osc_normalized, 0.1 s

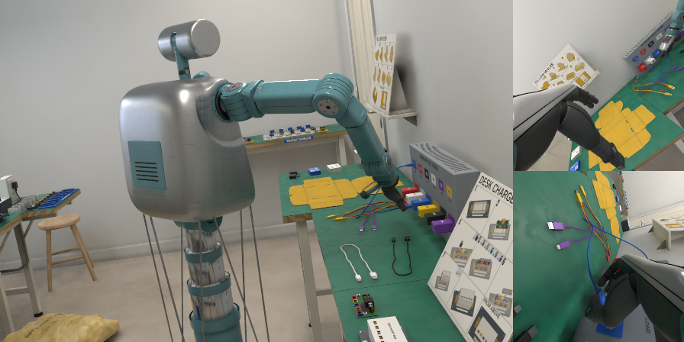R 405 -522 868, 35 -35 -87, 71 70 1, 10, tips 18 29 107, 17 65 108, 6 43 73. L 423 150 1172, 18 -18 -97, -68 69 -26, 96, tips 15 12 123, 21 -106 124, 4 -106 125. Base. Camera -1151 -1555 1424, 67 72 -20, 70 -69 -15

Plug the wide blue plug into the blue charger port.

[0.000, 0.000, 0.000, 0.000, 0.000, 0.000, 0.80, 0.000, 0.000, 0.000, 0.000, 0.000, 0.000, 0.000, 0.000, 0.000, 0.000, 0.000, 0.000, 0.000, 0.000, 0.000, -1.00, 0.000, 0.000, 0.000, 0.000, 0.000, 0.000, 0.000, 0.000, 0.000, 0.000, 0.000, 0.000]
